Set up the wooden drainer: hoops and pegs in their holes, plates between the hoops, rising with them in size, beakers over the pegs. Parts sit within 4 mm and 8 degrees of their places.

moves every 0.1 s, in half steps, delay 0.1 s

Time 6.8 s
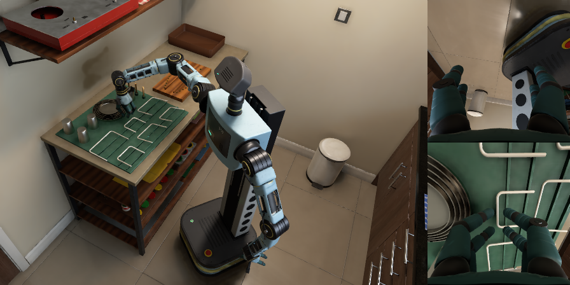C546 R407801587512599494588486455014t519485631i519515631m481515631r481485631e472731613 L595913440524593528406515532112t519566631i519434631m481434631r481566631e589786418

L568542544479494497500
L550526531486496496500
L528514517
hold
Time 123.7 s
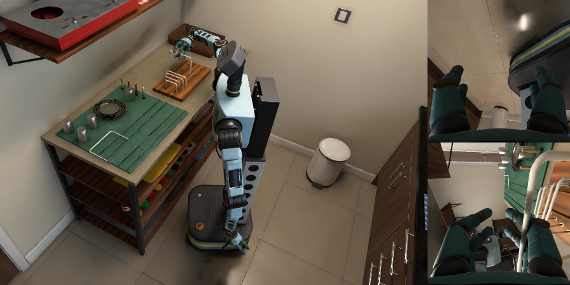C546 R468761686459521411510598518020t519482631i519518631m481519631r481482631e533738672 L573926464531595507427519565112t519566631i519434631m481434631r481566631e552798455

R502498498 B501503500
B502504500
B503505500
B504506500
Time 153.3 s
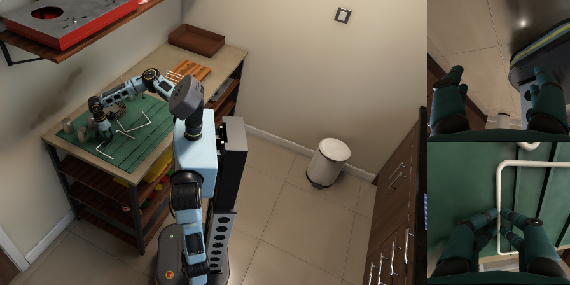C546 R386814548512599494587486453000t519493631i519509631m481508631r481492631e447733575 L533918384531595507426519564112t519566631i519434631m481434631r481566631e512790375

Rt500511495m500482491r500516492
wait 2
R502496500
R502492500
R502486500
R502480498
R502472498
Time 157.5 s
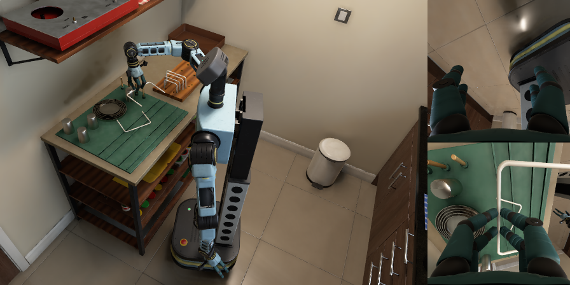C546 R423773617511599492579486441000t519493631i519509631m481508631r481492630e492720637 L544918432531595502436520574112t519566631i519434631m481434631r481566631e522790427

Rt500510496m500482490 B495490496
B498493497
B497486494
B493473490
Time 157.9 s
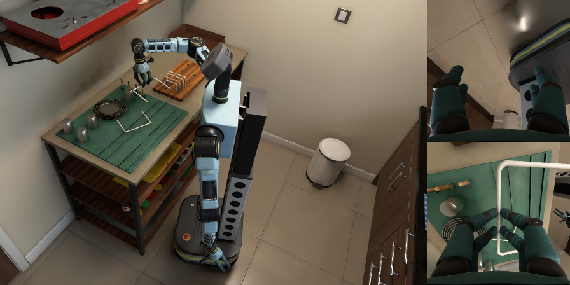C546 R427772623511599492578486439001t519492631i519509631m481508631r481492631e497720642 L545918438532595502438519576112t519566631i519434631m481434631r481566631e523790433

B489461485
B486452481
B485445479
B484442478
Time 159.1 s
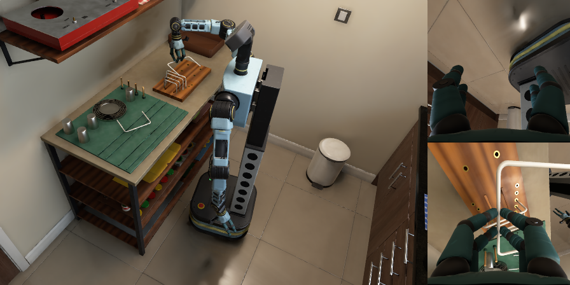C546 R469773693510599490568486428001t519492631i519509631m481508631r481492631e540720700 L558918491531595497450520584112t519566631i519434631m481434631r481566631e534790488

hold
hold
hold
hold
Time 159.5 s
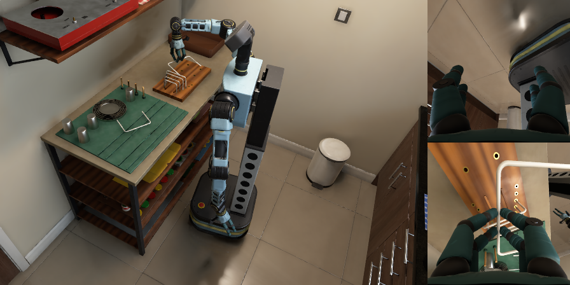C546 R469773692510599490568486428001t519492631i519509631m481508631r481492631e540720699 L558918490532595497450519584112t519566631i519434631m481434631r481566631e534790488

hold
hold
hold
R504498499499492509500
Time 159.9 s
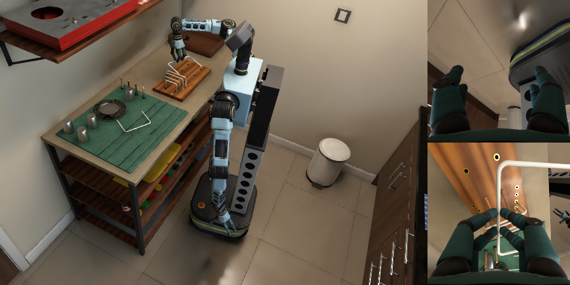C546 R469773692510599490568486428001t519492631i519509631m481508631r481492631e540720700 L558918490532595497450519584112t519566631i519434631m481434631r481566631e534790488

R505498503497484518500
R508498504494478527500
R510496505494474534500
R510498505493470536500
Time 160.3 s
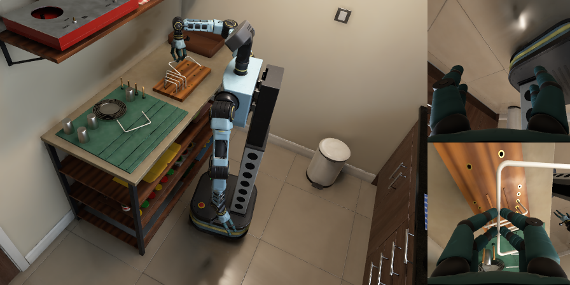C546 R469773693498599489577494436001t519492631i519509631m481508631r481492631e547722702 L558918490532595497450519584112t519566631i519434631m481434631r481566631e534790488

R510498505493470536500
R508498504493468536500
R508498504493470536500
R508498504494468538500
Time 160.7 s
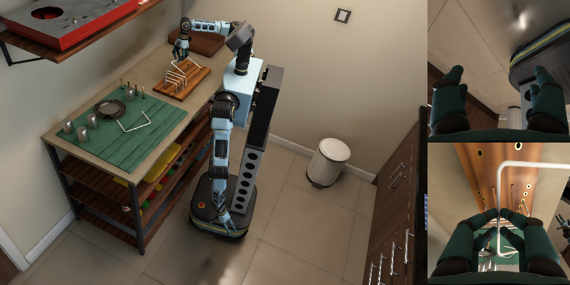C546 R470773693482597484586507449001t519492631i519509631m481508631r481492631e557725704 L558918490532595497450519584112t519566631i519434631m481434631r481566631e534790488

R510498505494470538500
R510498505494470538500
R509498508494470538500
R508498506493468536500
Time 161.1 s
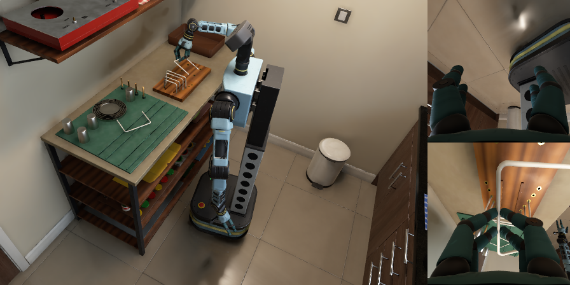C546 R471773694463590475590527466001t519492631i519509631m481508631r481492631e567728704 L558918490532595497450519584112t519566631i519434631m481434631r481566631e534790488

R508498506493468536500
R508498506494470538500
R506500506494470538500
R506500506494470538500
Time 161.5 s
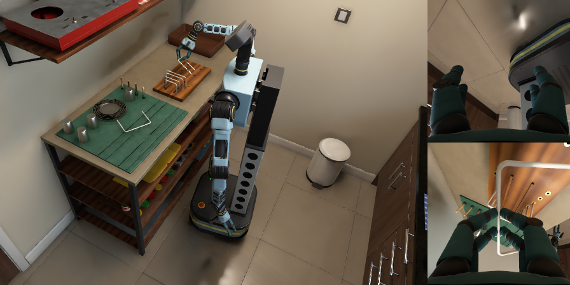C546 R472772695451579464587545481001t519492631i519509631m481508631r481492631e574730703 L558918490532595497450519584112t519566631i519434631m481434631r481566631e534790488

R506500506493470536500
R506500506493470536500i500481490
R506500506494468538500
R506498506494468538500
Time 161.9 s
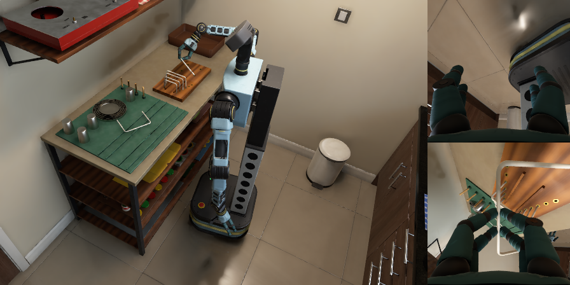C546 R472772696443567452578562493000t519492631i519509631m481508631r481492631e577731702 L558918490532595497450519584112t519566631i519434631m481434631r481566631e534790488

R506500504494468538500
R506500504494470538500
R504500505494470538500
R504500507494470538500
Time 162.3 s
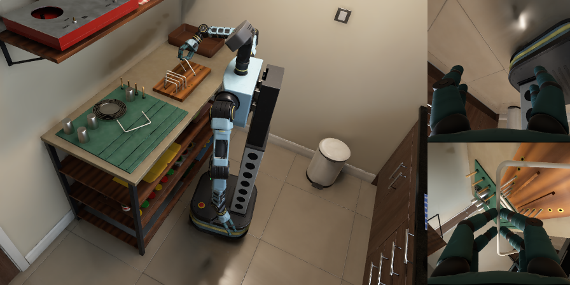C546 R473772697440554441565576503000t519492631i519509631m481508631r481492631e576731702 L558918490532595497450519584112t519566631i519434631m481434631r481566631e534790488

R504500505496470537500
R504500505496470537500
R504500505494468538500
R504500505494468538500
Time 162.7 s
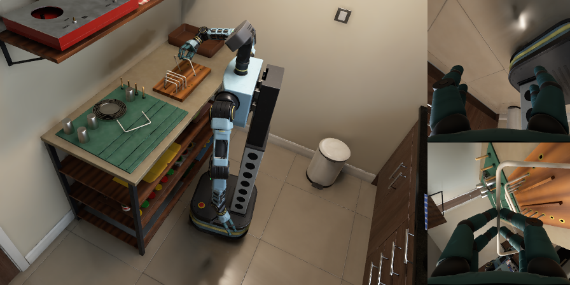C546 R474772698442539429547588510000t519492631i519509631m481508631r481492631e571731703 L558918490532595497450519584112t519566631i519434631m481434631r481566631e534790488

R504500505494468538500
R503500503494470538500
R503500503493470536500e434508499
R502506499494474534500
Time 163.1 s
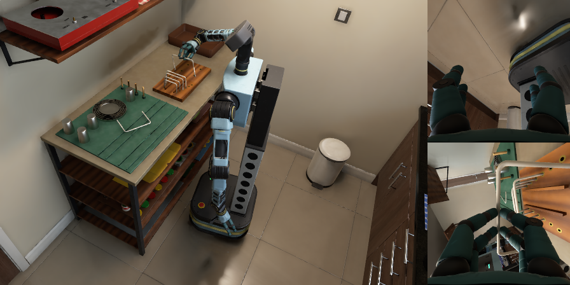C546 R474772699449524418525596513000t519492631i519509631m481508631r481492631e561733704 L558918490532595497450519584112t519566631i519434631m481434631r481566631e534790488

R498512494497478528500
R495526485497484518500
R492538475
R491540473
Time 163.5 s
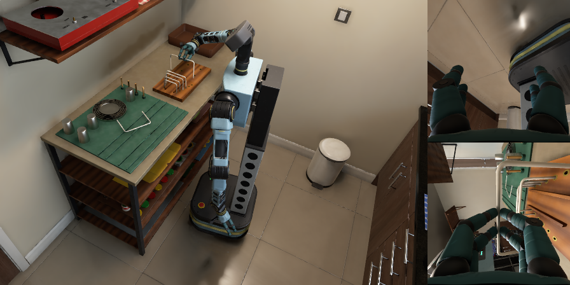C546 R474775698456515411509599513000t519492631i519509631m481508631r481492631e552736703 L558918490532595497450519584112t519566631i519434631m481434631r481566631e534790488

R492534477
R497520486
hold
R501502496
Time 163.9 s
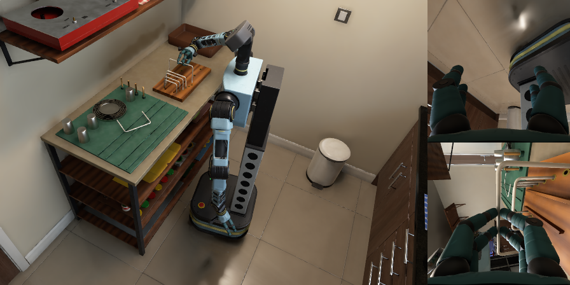C546 R473780695457515411508599513000t519492631i519509631m481508631r481492631e551737702 L558918490532595497450519584112t519566631i519434631m481434631r481566631e534790488

hold
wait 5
R502500499
R503502501
R503506503
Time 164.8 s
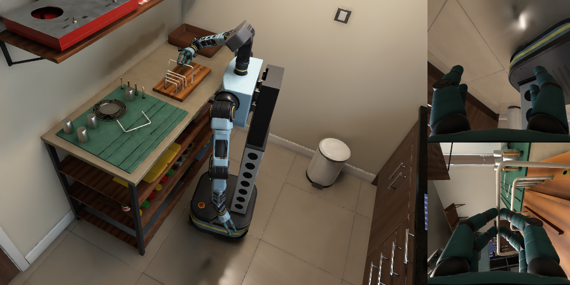C546 R473781695457515411508599513000t519492631i519509631m481508631r481492631e551737702 L558918490532595497450519584112t519566631i519434631m481434631r481566631e534790488

R502506506501500502500
R501506504
R503504501
R501504497
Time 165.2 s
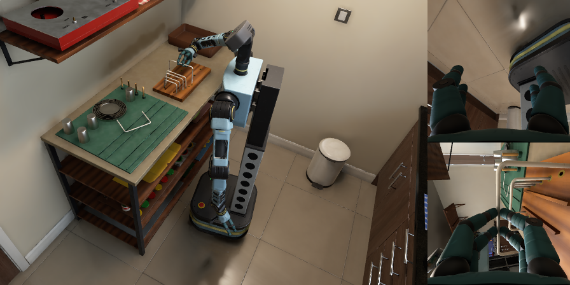C546 R473782696457515411508599513000t519492631i519509631m481508631r481492631e549738702 L558918490532595497450519584112t519566631i519434631m481434631r481566631e534790488

hold
R501502496
R501502496
R500502494504500499500
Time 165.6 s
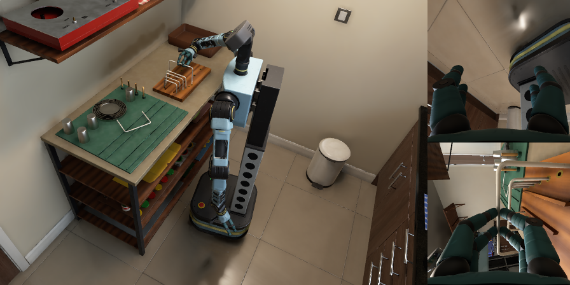C546 R473783695457515411508599513000t519492631i519509631m481508631r481492631e549738702 L558918490532595497450519584112t519566631i519434631m481434631r481566631e534790488

R499502490508500497500
R499502490509500497500
R500504494
R499504498
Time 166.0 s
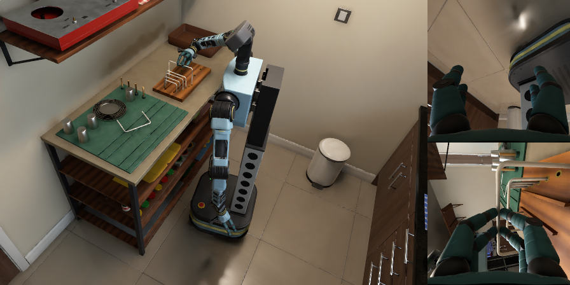C546 R472783694457519412509598516000t519492631i519509631m481508631r481492631e550737702 L558918490532595497450519584112t519566631i519434631m481434631r481566631e534790488

R499506498
R499508498
R500500500
R498498501
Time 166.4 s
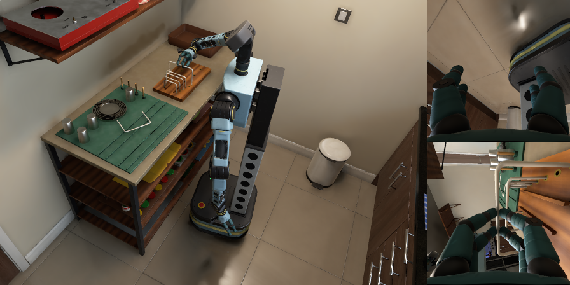C546 R472784694457519412509598517000t518491632i519508630m481507630r481491631e550738702 L558918490531595497450519584112t519566631i519434631m481434631r481566631e534790488

Ri500483491m500484492
hold
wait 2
R498494501
R498488501
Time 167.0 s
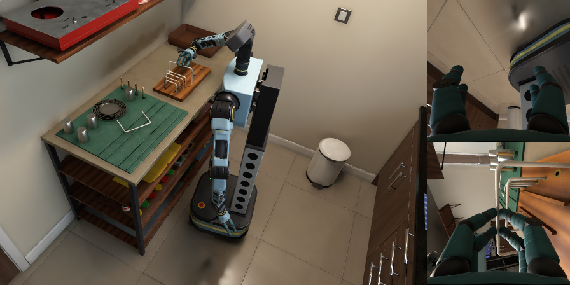C546 R472783694457520412509598517000t518491631i519508630m481508630r481491631e550737702 L558918490532595497450519584112t519566631i519434631m481434631r481566631e534790488

R500478506499502498500
R503474509
R504482507
R503494501
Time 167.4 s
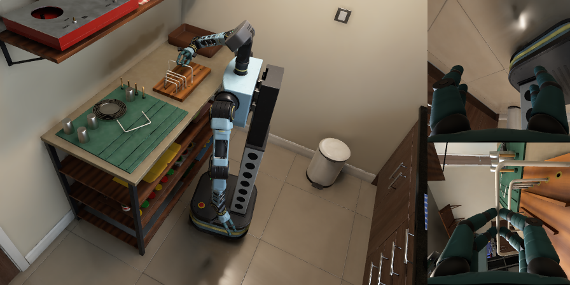C546 R472780695457520412510598517000t519491631i519508630m481508631r481491631e551736703 L558918490532595497450519584112t519566631i519434631m481434631r481566631e534790488

hold
hold
R501500496
hold
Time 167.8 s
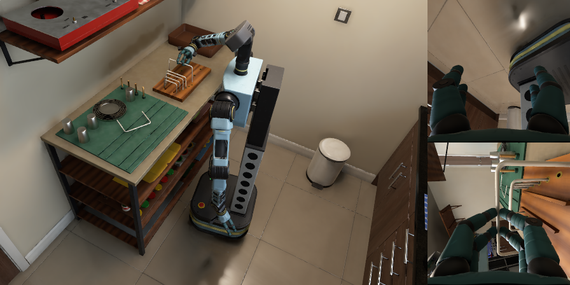C546 R472781695457520412510598517000t519491631i519508630m481508631r481491631e551736703 L558918490532595497450519584112t519566631i519434631m481434631r481566631e534790488

hold
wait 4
R501500497
R502502493
R501504489t500512494i500483491
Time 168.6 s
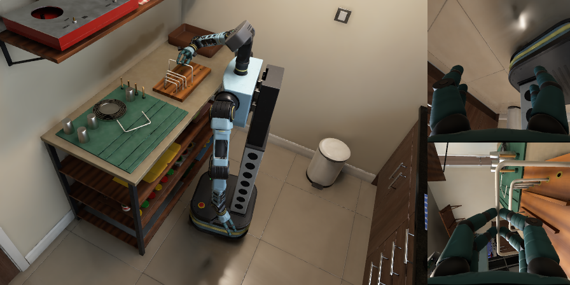C546 R472781695457520412510598517000t519491631i519508630m481508631r481491631e551737703 L558918490532595497450519584112t519566631i519434631m481434631r481566631e534790488

R502506487
R503506489
R501506491
R500504494
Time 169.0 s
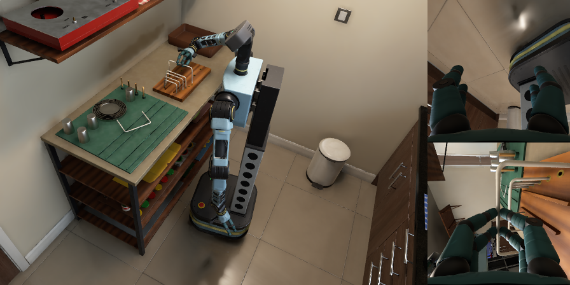C546 R472782693457520412510598517000t519492631i519508631m481508631r481491631e552737703 L558918490532595497450519584112t519566631i519434631m481434631r481566631e534790488

R501504496
R501502496
R501502496
R501502497498500501500
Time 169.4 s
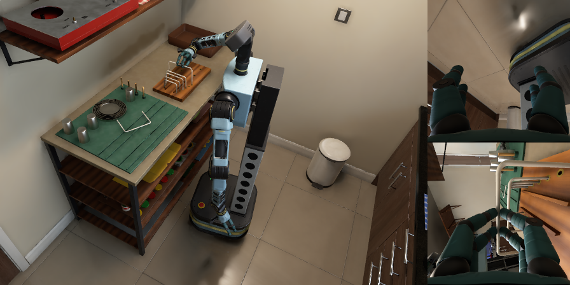C546 R472783693457520412510598517000t519492631i519508630m481508631r481491631e552737703 L558918490532595497450519584112t519566631i519434631m481434631r481566631e534790488

R503502503494500502500
R503502508492500503500
R503504508
R501506504
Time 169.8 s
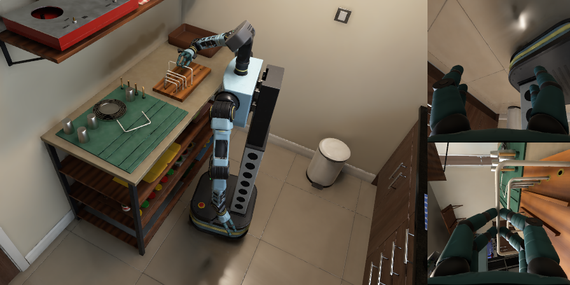C546 R472783694457517411509599514000t519492631i519508630m481508631r481491631e550738702 L558918490532595497450519584112t519566631i519434631m481434631r481566631e534790488

R501506502
R499498498
hold
hold
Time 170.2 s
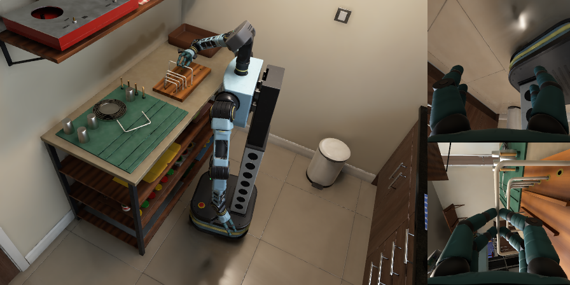C546 R472783694456516411509599513000t518491631i519508630m481508631r481491631e550739702 L558918490531595497450519584112t519566631i519434631m481434631r481566631e534790488

hold
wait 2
R503496501
R503490501
R504482507
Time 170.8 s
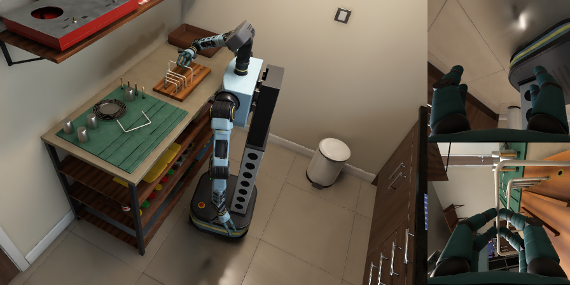C546 R472783694456516411509599513000t519492631i519508630m481508631r481491631e550738702 L558918490532595497450519584112t519566631i519434631m481434631r481566631e534790488

R506476511500498500500
hold
R503494501
hold
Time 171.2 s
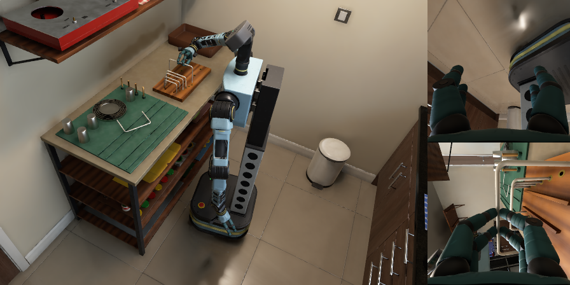C546 R473780696457516411509599513000t519492631i519508630m481508631r481491631e550738702 L558918490532595497450519584112t519566631i519434631m481434631r481566631e534790488

hold
hold
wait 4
R501500496
R502502493
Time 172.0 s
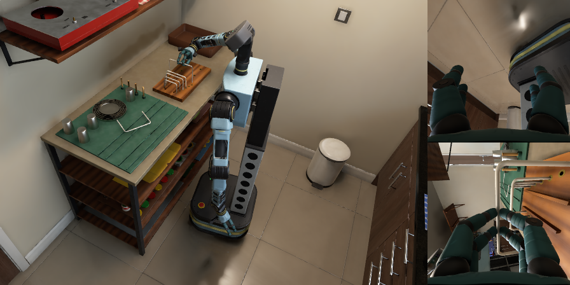C546 R473781696457516411509599513000t519492631i519508630m481508631r481491631e550738702 L558918490532595497450519584112t519566631i519434631m481434631r481566631e534790488

R501506491
R501508491
R501506491
R502504493
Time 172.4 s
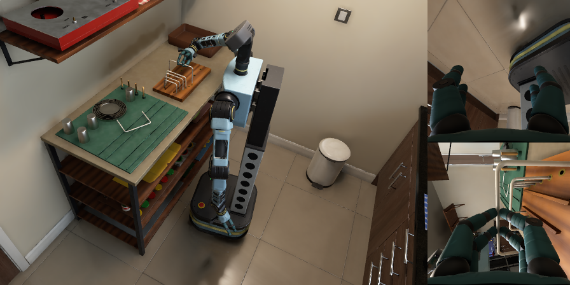C546 R472782695457516411509599513000t519492631i519508630m481508631r481491631e550738702 L558918490532595497450519584112t519566631i519434631m481434631r481566631e534790488

R501502496
R501502496i500484492r500517491
R501502496
R501502496
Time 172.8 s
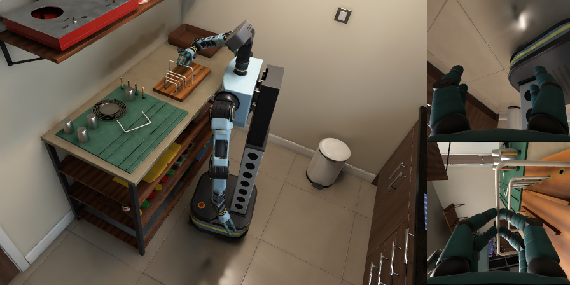C546 R472783694457516411509599513000t519492631i519508630m481508631r481491630e550738702 L558918490532595497450519584112t519566631i519434631m481434631r481566631e534790488

R501502497498500501500
R499502498
R500504500
R500504500
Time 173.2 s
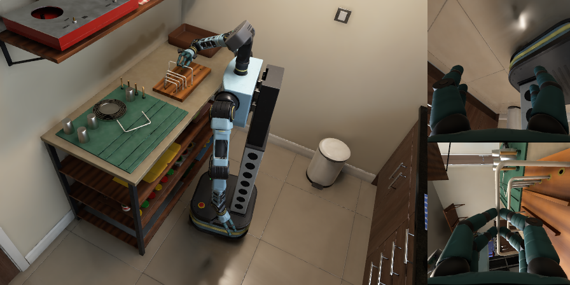C546 R472783694457515411509599512000t519492631i519508630m481508631r481492630e549739702 L558918490532595497450519584112t519566631i519434631m481434631r481566631e534790488

R500504500
R501504497
R501506497
R503508497
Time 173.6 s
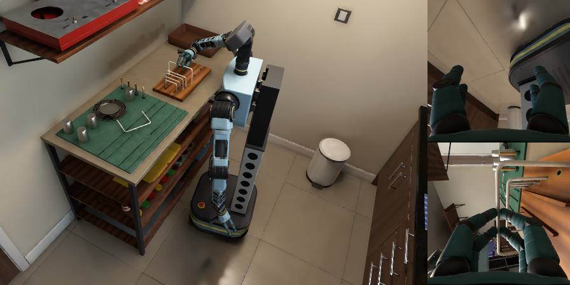C546 R472784694457515411509599512000t519492631i519508630m481508631r481492630e549740702 L558918490532595497450519584112t519566631i519434631m481434631r481566631e534790488

R505510496501498502500
R505510496
R505512496
R505512496501500504500
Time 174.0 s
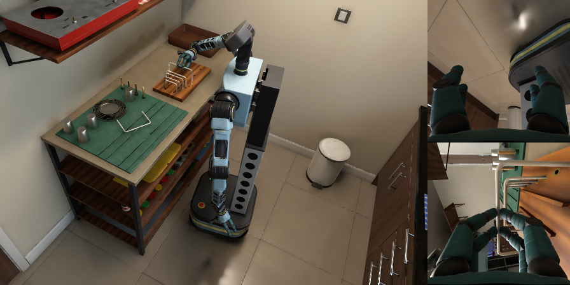C546 R472787694458515411508599513000t519492631i519508630m481508631r481492630e548741701 L558918490532595497450519584112t519566631i519434631m481434631r481566631e534790488

R503510497
hold
hold
hold
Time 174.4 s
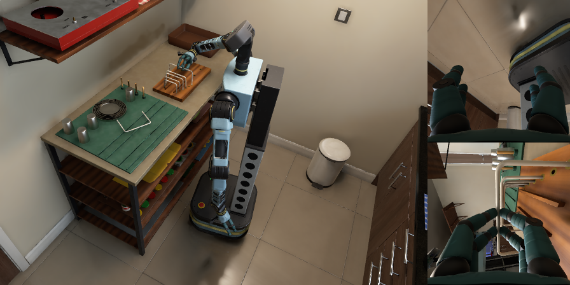C546 R473788694457515411507599513000t519492631i519508630m481508631r481492630e548741701 L558918490532595497450519584112t519566631i519434631m481434631r481566631e534790488

hold
R504496499
R504490499
R502486499
R501484497
R501484497
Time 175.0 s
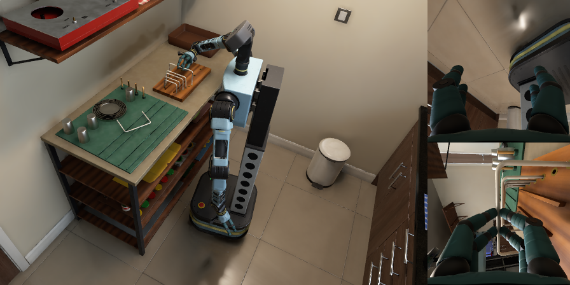C546 R473787694457515411507599513000t519492631i519508630m481508631r481492630e548741702 L558918490532595497450519584112t519566631i519434631m481434631r481566631e534790488

R501482497
R501482497
R502482499
R502484499
